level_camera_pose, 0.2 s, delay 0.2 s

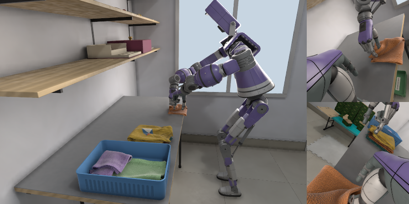R 146 520 1414, -1 100 -6, -21 -6 -98, 20, tips 15 23 125, 15 71 126, 7 43 74, -10 40 66. L 154 441 1221, -7 99 12, 51 14 -85, 40, tips 15 -9 124, 14 -84 125, 6 -43 74, -10 -40 66. Base. Camera 569, -1 32 95, 100 3 0
R536630604499600494479494402020t500500500i500500500m500500500r500500500 L539610555493599512551514415040t500500500i500500500m500500500r500500500 B500500500

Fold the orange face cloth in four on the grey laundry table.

R536629602497599487479486403039t500487500i500513500
